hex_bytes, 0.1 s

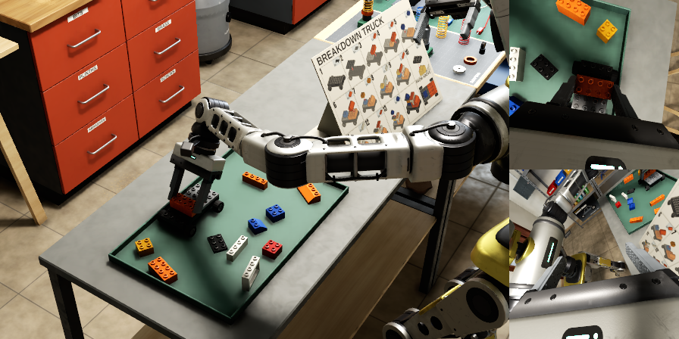R 412 818 1508, -38 48 -79, -71 40 58, 110. L -163 1091 1256, -31 86 -41, -81 -1 59, 63. Base. Camera 1989, -1 62 78, 100 1 0

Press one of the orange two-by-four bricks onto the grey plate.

8008008008008008000007F07F88388008008008C2800800800
